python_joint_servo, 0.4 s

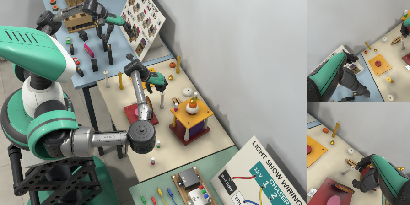R joints 99 26 -86 106 -126 87 -101, 523 4 162, 1 -1 -100, 100 0 1, 31, tips 15 24 124, 24 69 125, 7 70 125, -10 40 66, -21 39 60. L joints 74 72 -31 127 76 -98 45, 442 270 301, 0 0 -100, -100 0 0, 96, tips 15 12 123, 21 -106 124, 4 -106 125, -13 -107 122, -28 -104 102. Torso joints 218. Base. Camera 126 -907 1265, 25 59 -77, 92 -39 0
right.servo_j([1.723, 0.461, -1.506, 1.853, -2.202, 1.522, -1.761])
right.gripper.move(0.031)
right.move_thumb(0.015, 0.024, 0.124)
right.move_index(0.024, 0.069, 0.125)
right.move_middle(0.007, 0.070, 0.125)
right.move_ring(-0.010, 0.040, 0.066)
right.move_little(-0.021, 0.039, 0.060)
left.servo_j([1.296, 1.259, -0.545, 2.213, 1.333, -1.711, 0.782])
left.gripper.move(0.096)
left.move_thumb(0.015, 0.012, 0.123)
left.move_index(0.021, -0.106, 0.124)
left.move_middle(0.004, -0.106, 0.125)
left.move_ring(-0.013, -0.107, 0.122)
left.move_little(-0.028, -0.104, 0.102)
torso.move(0.218)
base.move(0.000, 0.000, 0.000)

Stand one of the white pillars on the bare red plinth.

right.servo_j([1.715, 0.403, -1.506, 1.679, -2.193, 1.445, -1.848])
right.move_index(0.024, 0.070, 0.125)
right.move_middle(0.006, 0.070, 0.125)
